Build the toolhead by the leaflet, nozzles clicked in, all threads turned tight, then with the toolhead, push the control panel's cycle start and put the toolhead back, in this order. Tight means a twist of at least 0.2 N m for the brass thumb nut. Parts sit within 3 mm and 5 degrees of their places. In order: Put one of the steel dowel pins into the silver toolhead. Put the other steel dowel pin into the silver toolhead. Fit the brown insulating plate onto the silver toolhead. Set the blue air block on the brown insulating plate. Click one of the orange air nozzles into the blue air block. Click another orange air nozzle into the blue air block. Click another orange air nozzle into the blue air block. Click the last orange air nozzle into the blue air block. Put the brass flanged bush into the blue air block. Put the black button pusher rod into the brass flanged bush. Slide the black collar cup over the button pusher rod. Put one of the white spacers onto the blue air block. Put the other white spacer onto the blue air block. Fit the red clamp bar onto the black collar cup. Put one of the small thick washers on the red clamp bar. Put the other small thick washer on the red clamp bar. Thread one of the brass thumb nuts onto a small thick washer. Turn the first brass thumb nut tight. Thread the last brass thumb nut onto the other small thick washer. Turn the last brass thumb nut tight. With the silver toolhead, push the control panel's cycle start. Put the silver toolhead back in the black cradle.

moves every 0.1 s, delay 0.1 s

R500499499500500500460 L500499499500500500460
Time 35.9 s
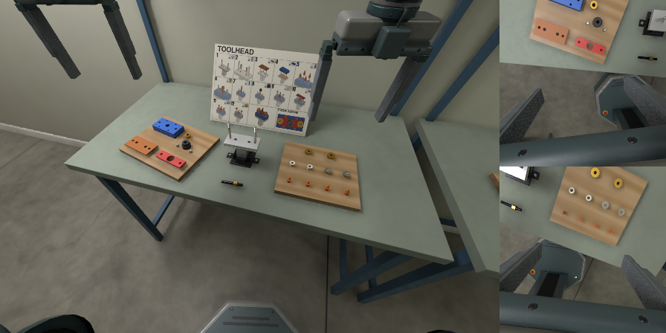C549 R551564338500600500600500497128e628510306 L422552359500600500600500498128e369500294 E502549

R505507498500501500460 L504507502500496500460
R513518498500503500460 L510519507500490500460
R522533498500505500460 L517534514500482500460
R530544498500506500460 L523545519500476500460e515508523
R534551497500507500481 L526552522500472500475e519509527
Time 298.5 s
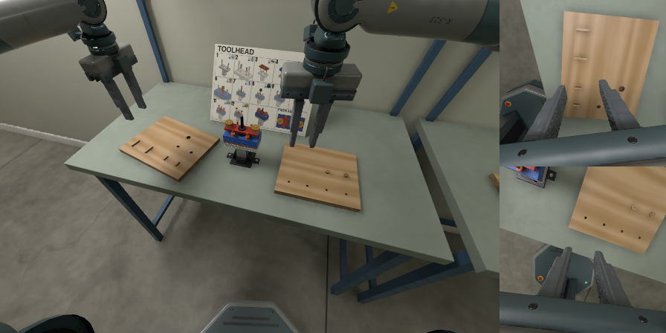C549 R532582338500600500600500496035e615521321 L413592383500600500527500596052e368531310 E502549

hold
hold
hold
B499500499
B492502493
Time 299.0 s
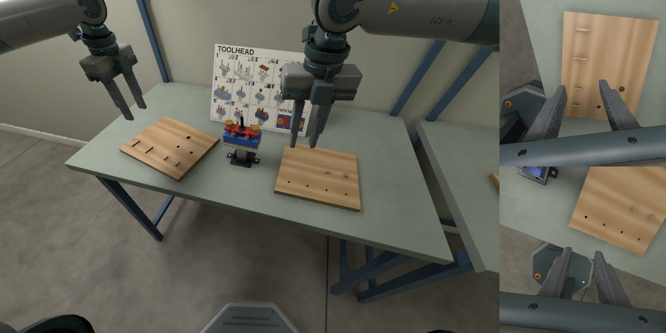C549 R532582338500600500600500498035e615521321 L413592383500600500527500596052e368531310 E502549

B480507483
B465512470
B453516460
B446519453
B443520451
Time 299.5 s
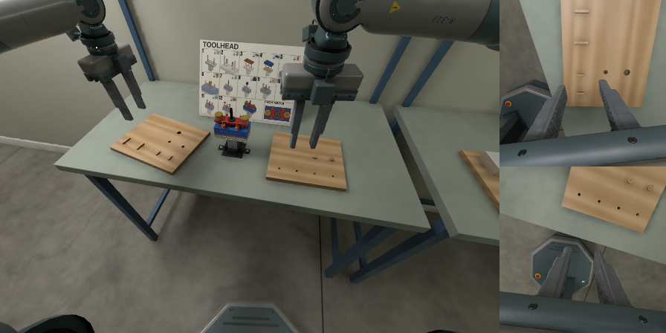C549 R532582337500600500600500498035e614520325 L413592382500600500527500596052e367531309 E502549

B445519452
B452517458
B462513466
B475508478
R501500501
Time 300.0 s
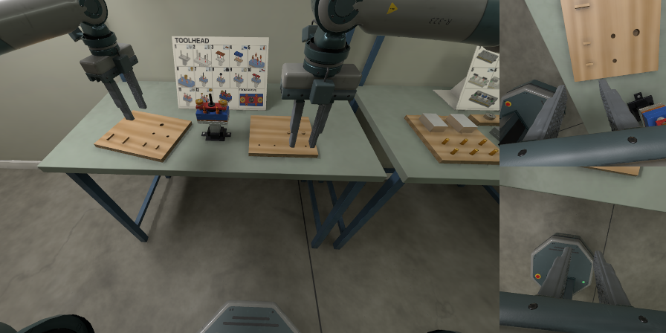C549 R532582339500600500600500498035e614521325 L413592383500600500527500596052e368532312 E502549

hold
hold
hold
hold
hold
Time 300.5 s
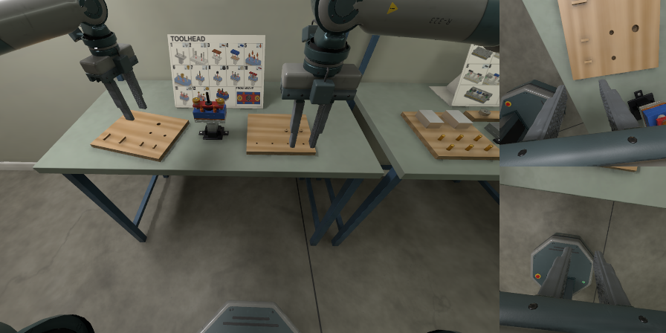C549 R532583338500600499600500498035e615521320 L413592382500600500527501596052e368531309 E502549

hold
hold
hold
hold
hold
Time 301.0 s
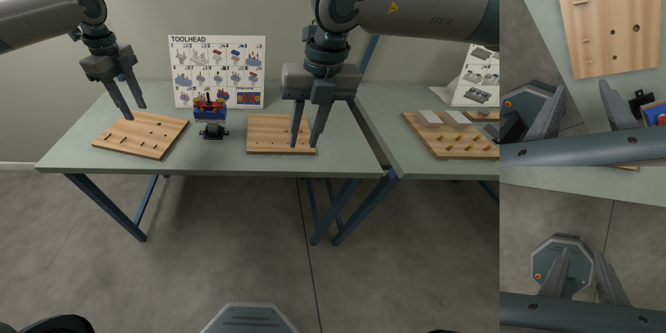C549 R532582338500600500600500498035e615521321 L413592383500600500527500596052e368531310 E502549

hold
hold
L500500499500501501500
L499502500501504502500
L498503500501507503500
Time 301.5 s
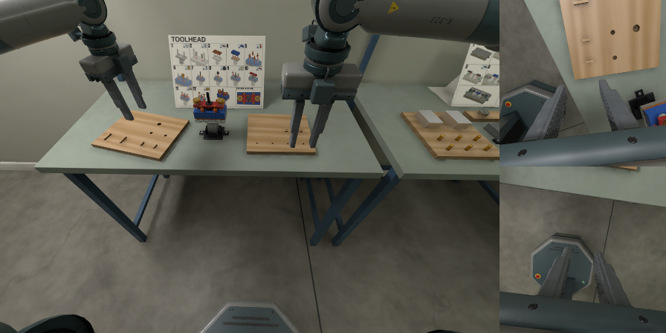C549 R532582338500600500600500498035e615521321 L413592383500600500527500596052e368531310 E502549

L497505501502510504500
L496506501502513505500
L495508502502516507500
L493509503503519508500
L493511504503522510500
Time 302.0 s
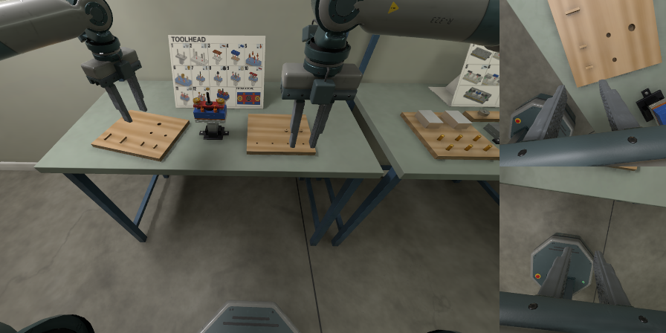C549 R532582338500600500600500498035e615521321 L411595383493600503542500591052e368532310 E502549

L492511505503526511500
L491512505502529513500
L491511506502532514500
L492511507501534515500e503509505
L493511508501536517500e502510504
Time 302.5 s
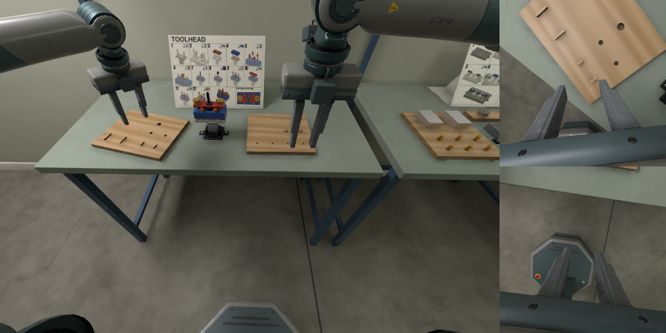C549 R532582338500600500600500498035e615521321 L407600386480597511573507568052e368534311 E502549

L493510509500538518500e502513505
L495509510500540520500e502511504
L496507511499542521500e502510504
L499507512498543523500e502511504
L501505512497544525500e502511504
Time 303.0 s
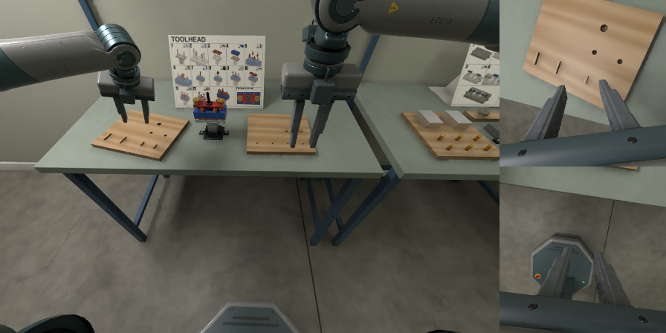C549 R532582338500600500600500498035e615521321 L404604390465590526593530521052e368538312 E502549

L504503513497545526500e502512504
L507502512496546528500e503509504
L511500512496546529500e503510504
L514498511496545531500e503511504
L518496510496544532500e501513503
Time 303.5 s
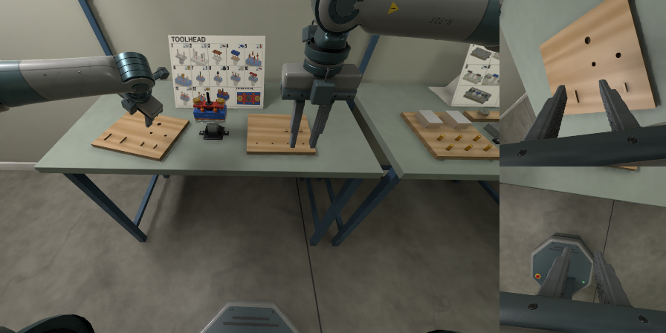C549 R532582338500600500600500498035e615521321 L406606396456577547570562464052e369541313 E502549

L521495509496543533500e503512504
L524494507496542534500e503511504
L526493505497541534500e501511502
L529491503498540535500e500512501
L531490501499538535500e500513501
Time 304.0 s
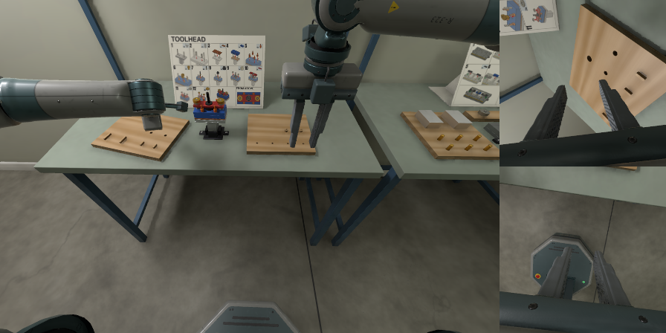C549 R532582338500600500600500498035e615521321 L415604399459560569505577436052e369545314 E502549

L533489499499536535500e501511502
L534488497500534534500e502510502
L534488495502531534500e501510502
L534488493503529533500e501511502
L534487491504527532500e501511502
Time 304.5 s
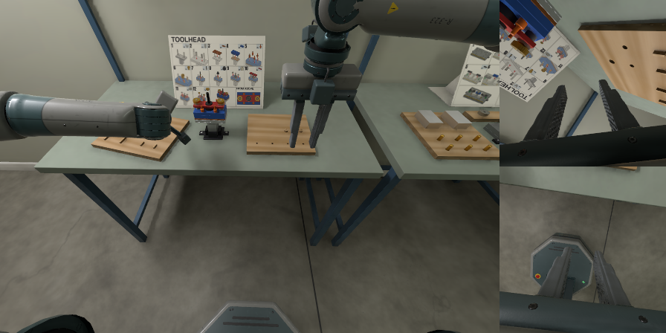C549 R532582338500600500600500498035e615521321 L428600399472544585441562449052e369549314 E502549

L533486490504525530500e501508502
Re498502501 L532487488505523528500e500508500
Re499502501 L530487487506521526500e500508500
L528487487506518524500e499509500
L525488487506516522500e500508500
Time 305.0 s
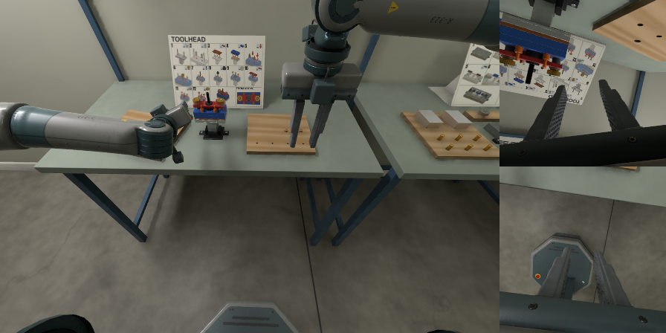C549 R532582338500600500600500498035e615521321 L441595395487530595408533477052e369553314 E502549

L523489488506514520500e501505501
L520490488506512517500e500506500
L518491489505510515500e501505501
L515492490504508512500e499505500
L512492492504507510500
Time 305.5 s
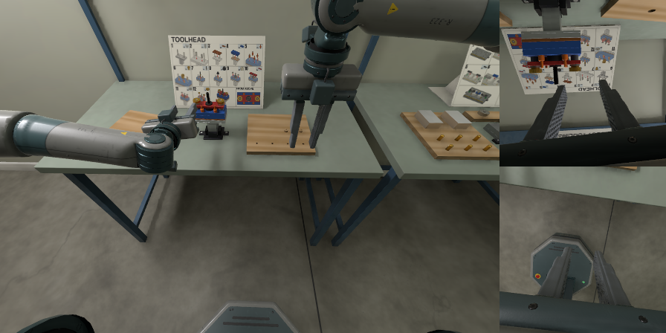C549 R532582338500600500600500498035e615521321 L449591391497521598400509496052e370555315 E502549

L509494494503505507500
L505496495502503505500
L503497497
hold
hold
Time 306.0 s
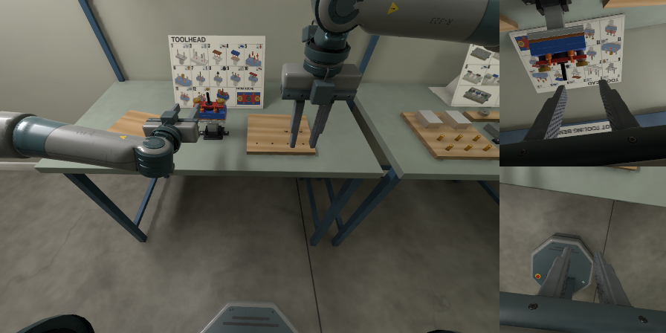C549 R532582338500600500600500498035e615521321 L452590389501518598400500501052e370556315 E502549

hold
L505513502500500500518
L510528506
L515544511
L518552513
L519556514501501500500
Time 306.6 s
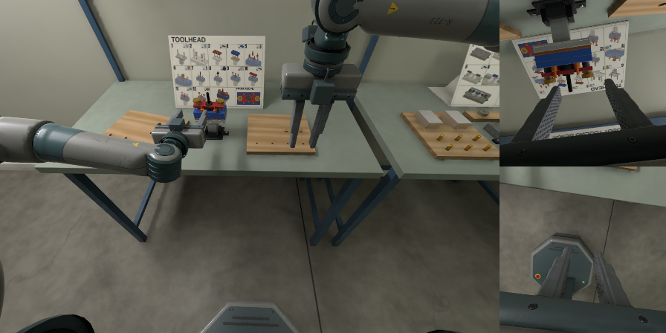C549 R532582338500600500600500498035e615521321 L454597391501518598400500501070e373560317 E502549

L519556513
L517550511e524531511
L514541508
L509526505
hold
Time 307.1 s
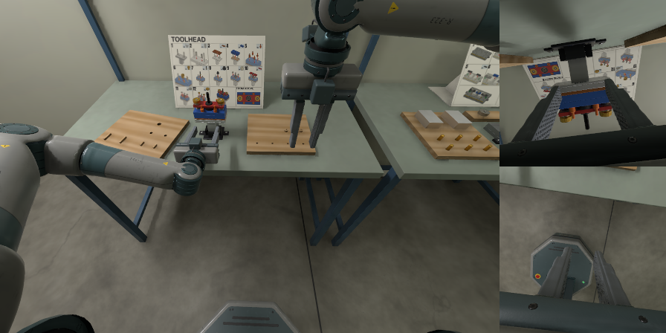C549 R532582338500600500600500498035e615521321 L461618397502517599400500502070e382574322 E502549

hold
hold
hold
L501502511499501500500
L502505523
L502507533499502500500
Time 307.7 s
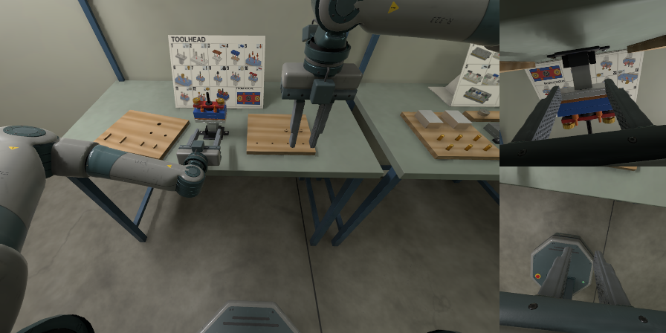C549 R532582338500600500600500498035e615521321 L462621398502517598400500502070e384576322 E502549

L502507536
L502506536
L502505535e514498509
L502504530
L501503523
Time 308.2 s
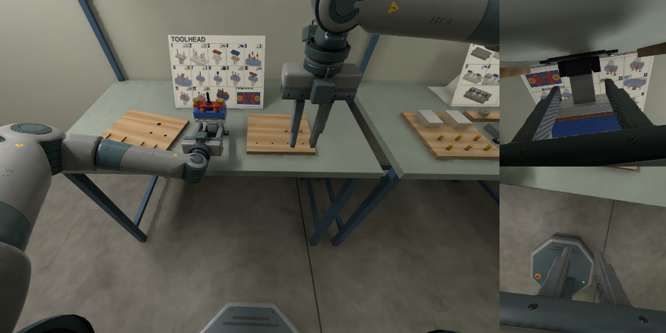C549 R532582338500600500600500498035e615521321 L463624411504518598400500504070e387576324 E502549

L501502514
hold
hold
hold
hold
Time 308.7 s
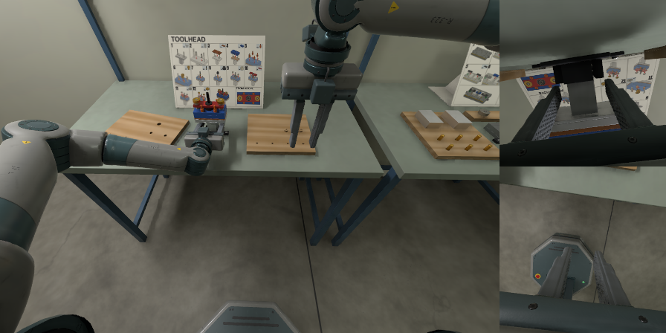C549 R532582338500600500600500498035e615521321 L463626419504518598400500504070e389575326 E502549

L500499499500500500460
L500499499500500500460
L500499499500500500460
L500499499501500500490
L500499499501500500490
L500499499500500500490
hold
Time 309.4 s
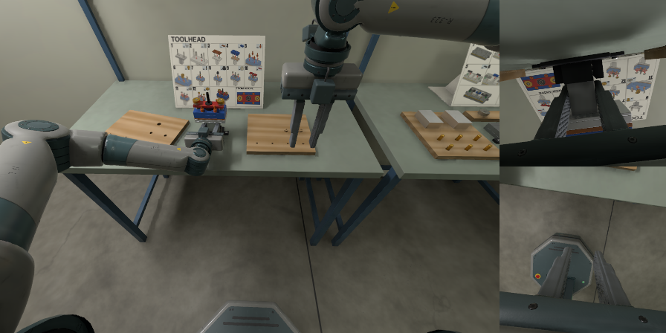C549 R532582338500600500600500498035e615521321 L463626419504518598400500504036e389575326 E502549

hold
L500494499
L500487499
L500478499
L500470499
L501460498
L501454497e494476501
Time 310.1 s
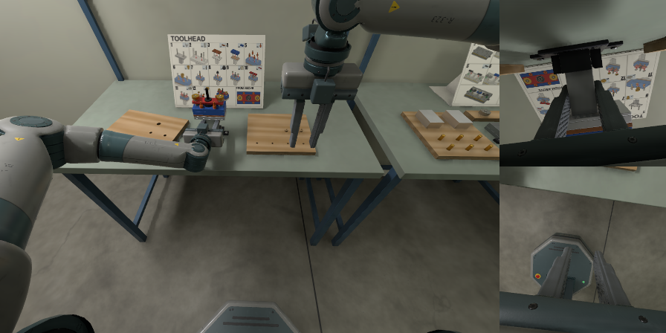C549 R532582338500600500600500498035e615521320 L463621418504519598400500504036e388572325 E502549

L501445493e492470500
L501436488502500500500e491465499
L500434479e488465496
L500435470e489465495
L500440461e488470493
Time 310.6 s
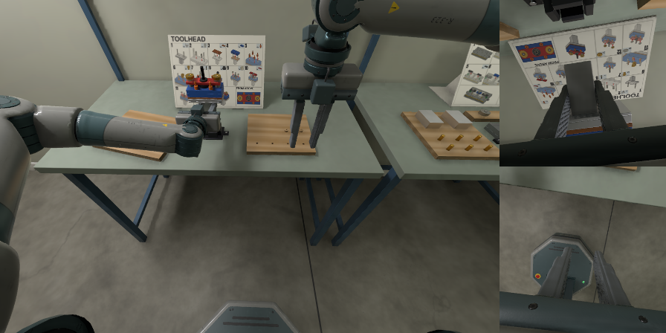C549 R532582338500600500600500498035e615521320 L463603415504519598400500504036e384561325 E502549

Re500502501 L500444454501499500500e489472493
Re499502501 L500448450e490475493
L499451448501499500500e491475493
L499456452e494479494
L500463459e497481496
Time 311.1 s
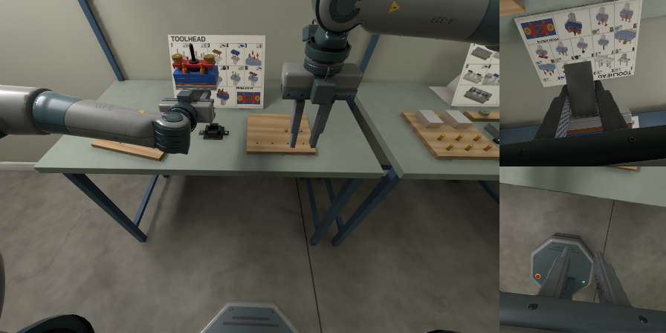C549 R532582338500600500600500498035e615521321 L463579396503518598400500503036e379549322 E502549

L500473471e500486498
L500483483e501492499
Le500497499
hold
hold
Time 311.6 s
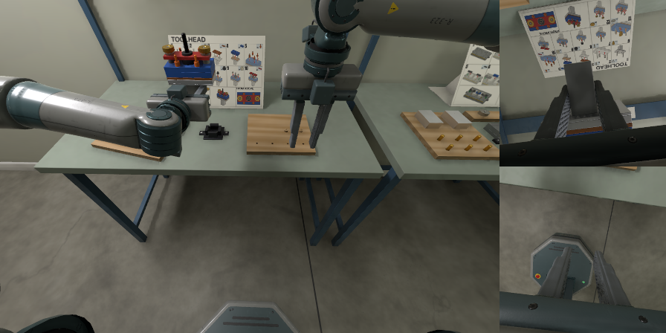C549 R532582338500600500600500498035e615521321 L463572387503518598400500503036e378543321 E502549

L501496498
hold
L501496498502500500500
E507497
E526488
E555475
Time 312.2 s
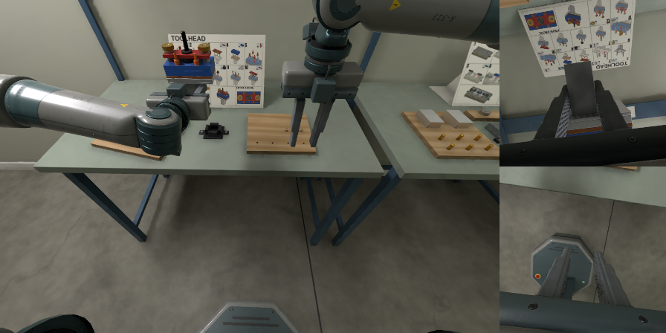C549 R532582338500600500600500497035e615520320 L463571387503517598400500503036e378543321 E502549

E589460
E619447
E642437
L500497498 E655431
E657430
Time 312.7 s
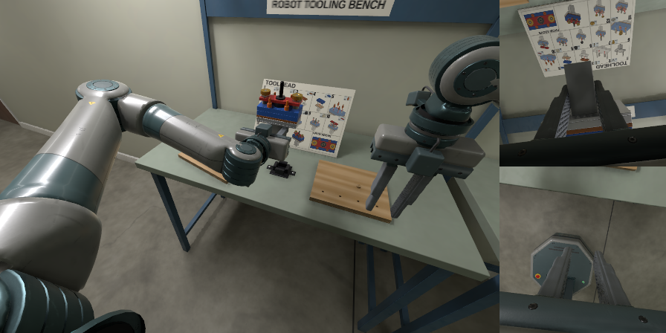C537 R576586312500600500589500454035e643525260 L536575386546517587412500547036e430547364 E528537

E649434
E630442
E602454
E567470
hold
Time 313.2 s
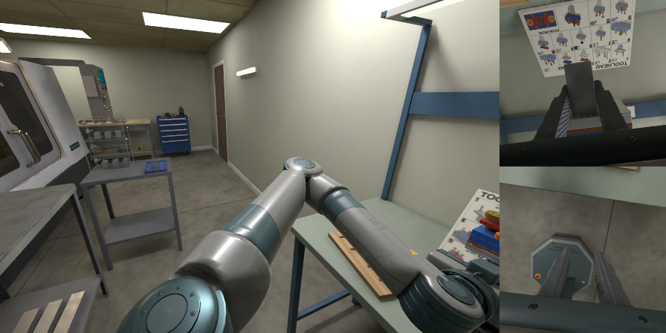C518 R613593238500600500534500406035e627532155 L634583321593517533466500594036e541555376 E571518

hold
hold
hold
hold
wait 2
E491499
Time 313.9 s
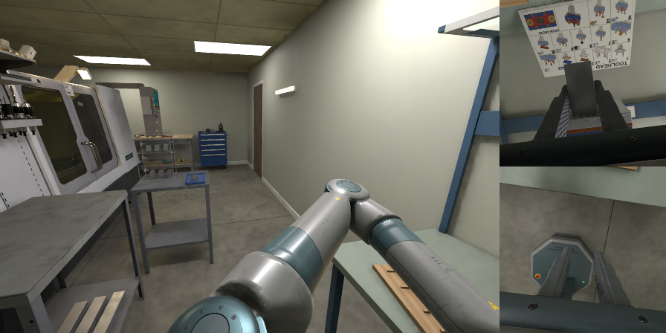C515 R613594224500600500522500402035e617533140 L644584304596517521478500598036e559556370 E578515

E467498
E433496
E399494
E375492
E366492
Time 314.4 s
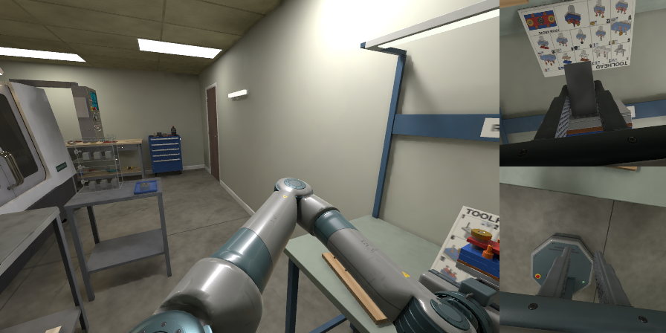C514 R611595248500600500542500409035e633534166 L625585332589517541458500591036e527556378 E566514

E373492
E396494
E432496
hold
hold
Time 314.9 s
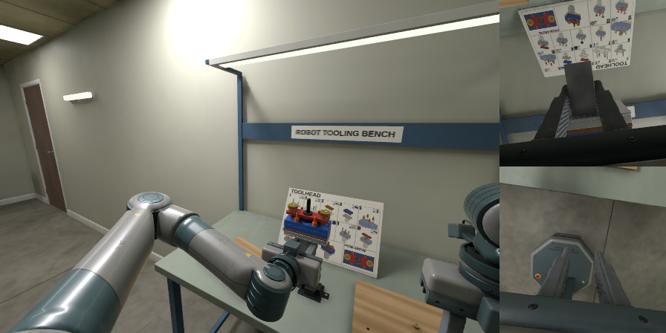C512 R580596307500600500586500450035e644534252 L543585383550517585414500551036e436557366 E531512

hold
hold
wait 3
B501502501
B502506502
B504511505
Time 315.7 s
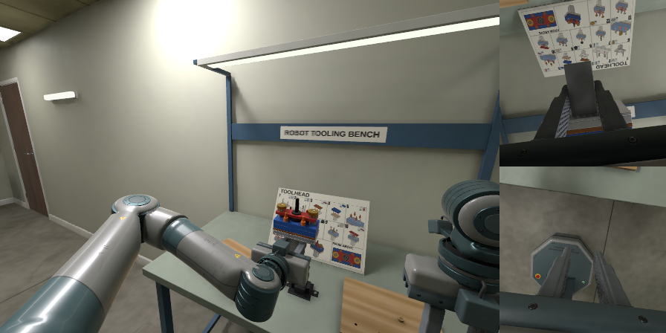C512 R576596311500600500589500454035e643534259 L535585385546517587411500546036e429557363 E528512

B506515507
B509520509
B511526511
B512531514
B514535516
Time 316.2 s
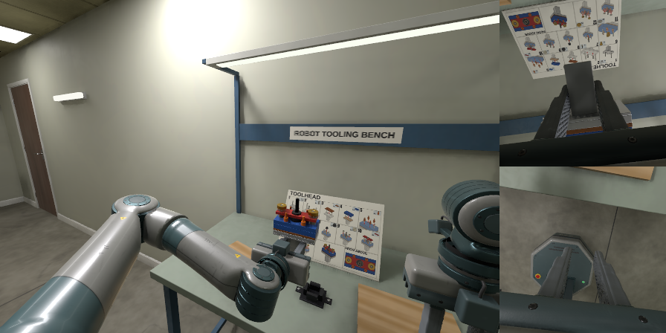C512 R576596311500600500589500454035e642535259 L535585385546517587411500546036e429557363 E528512

B516539517
B517543519
B518547521
B520551523
B522555524
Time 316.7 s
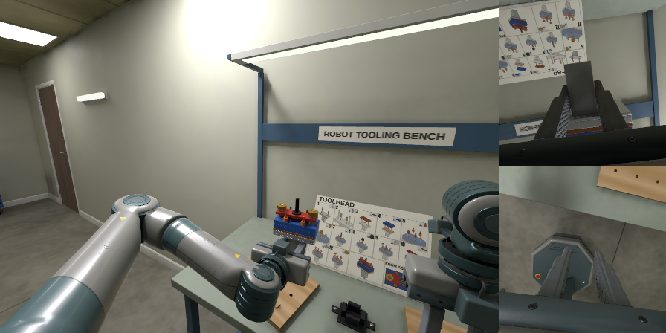C512 R576596311500600500589500454035e642535259 L535585385546517587411500546036e429557363 E528512

B523558526
B524561527
B525563529
B525566530
B526568530
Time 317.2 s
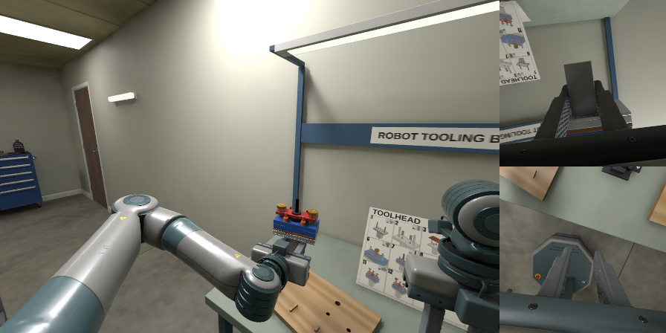C512 R576596311500600500589500454035e642535259 L535585385546517587411500546036e429557362 E528512

B527570531
B527571532
B527572532
B528573532
B529573533
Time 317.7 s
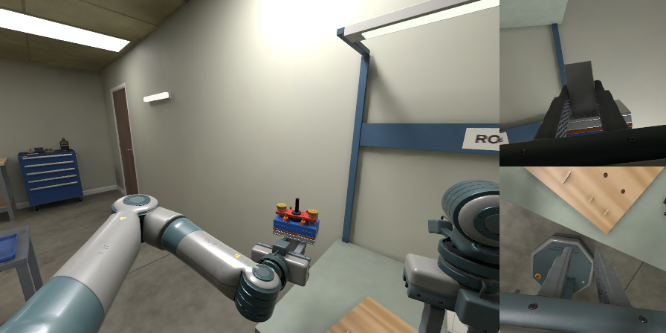C512 R576596310500600500589500454035e639534263 L535585385546517587411500546036e425557364 E528512

B528573533
B528573532
B528572532
B528571532
B527570531
